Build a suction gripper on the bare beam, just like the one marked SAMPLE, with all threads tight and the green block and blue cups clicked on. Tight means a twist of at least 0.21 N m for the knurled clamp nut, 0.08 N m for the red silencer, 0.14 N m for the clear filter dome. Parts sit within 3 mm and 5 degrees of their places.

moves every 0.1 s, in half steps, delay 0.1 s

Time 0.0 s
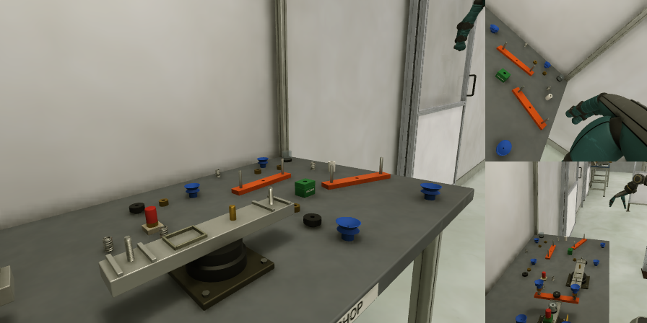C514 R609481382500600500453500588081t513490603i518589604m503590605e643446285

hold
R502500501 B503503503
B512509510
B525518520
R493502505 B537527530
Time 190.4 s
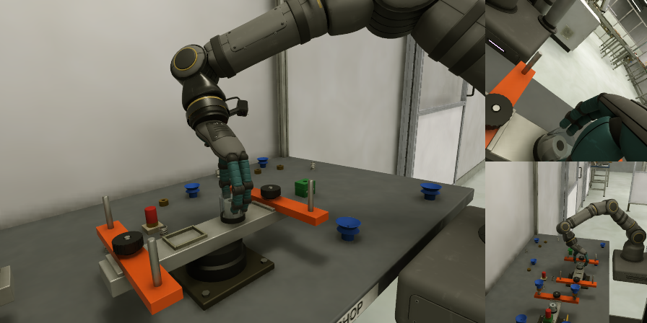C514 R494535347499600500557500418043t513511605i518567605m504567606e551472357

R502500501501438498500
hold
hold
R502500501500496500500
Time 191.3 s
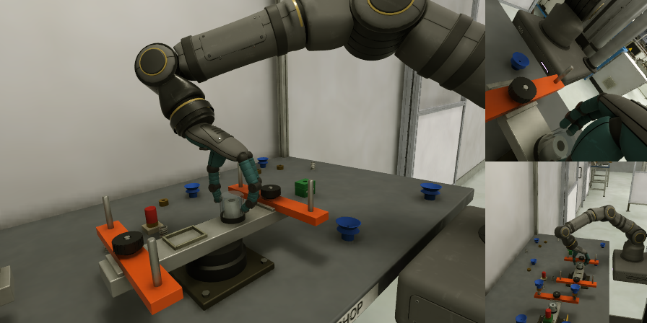C514 R494535347500600500582500443043t513511605i518567605m504567606e548475355

Ri500495500
Rt500505500i500495500m500494500
Rt500500499i500500501m500499500
R502498501500502500500t500504499i500498500m500499499
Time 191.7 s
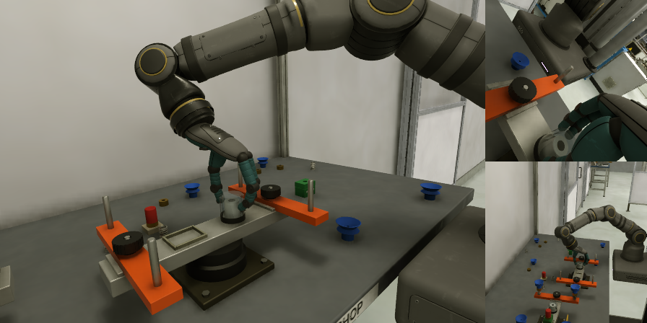C514 R494535347500600500582500443032t513516605i518561606m504561606e548475355

R502498501500506500500t500509499i500496499m500498499
R502498501500516500500t501512498i500493498m500496498
R503498500500550500500e521476506
R503498500500588500500t501512498i500493499m500494499
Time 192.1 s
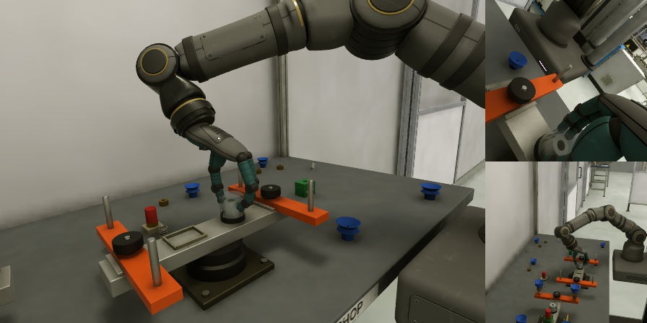C514 R494535347500600500577500436030t513518604i518560605m504560605e548475356

R503498500502620501500
R501498498499634502500
R501498498499636502500t501513497i499493498
R501498498499638502500t501514497
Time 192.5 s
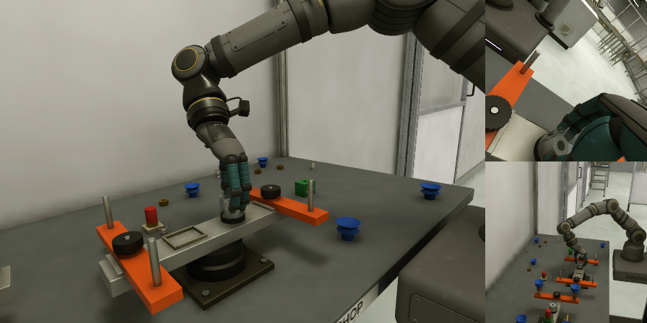C514 R494535347500600501519501402029t513518604i518559605m504560605e559464357

R501498498500638500500
R500498500500638500500
R500498500500636500500
R499498502500636500500
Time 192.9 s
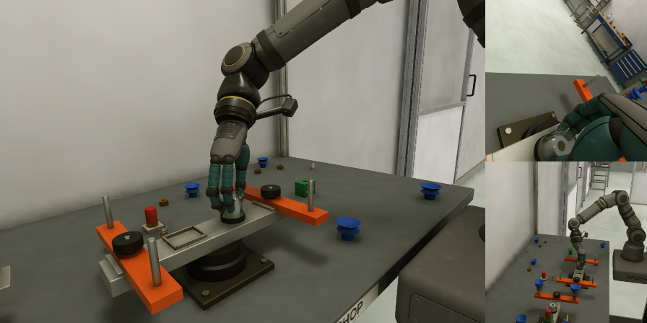C514 R494535346501600501445501417029t513518604i518559605m503560605e573453350

R499498502500636500500
R500498503500634500500
R500498503502614501500
R500498503502590501500
